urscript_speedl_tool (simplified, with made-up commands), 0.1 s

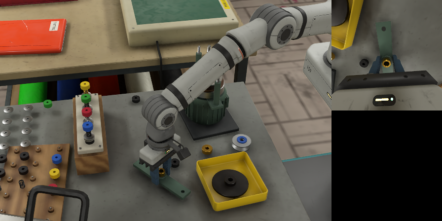R -17 990 916, 0 100 0, -67 0 -74, 34. Base. Camera 1020, 0 64 77, 100 0 0

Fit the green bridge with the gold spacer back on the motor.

speedl(in_tool([-0.014, -0.049, -0.175, 0.00, 0.00, 0.09]), a=5)
rq_move(255)
set_base([0.000, 0.000, 0.00])
